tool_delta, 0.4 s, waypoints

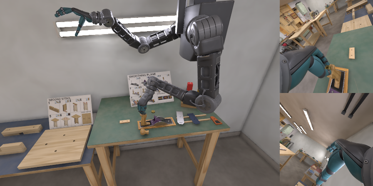R -391 -19 778, -78 57 -27, -54 -82 -19, 96, tips 15 -12 123, 21 106 124, 4 106 125, -13 107 122. L -7 545 739, -1 100 4, 69 -2 72, 13, tips 16 -31 125, 20 -60 126, 5 -58 125, -12 -53 122. Base. Camera 680, -3 47 88, 100 5 0

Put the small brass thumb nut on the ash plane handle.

R500500500t500500500i500500500m500500500r500500500 L500500503500500500488t502481494i499516494m500504498r500500500 B500500500
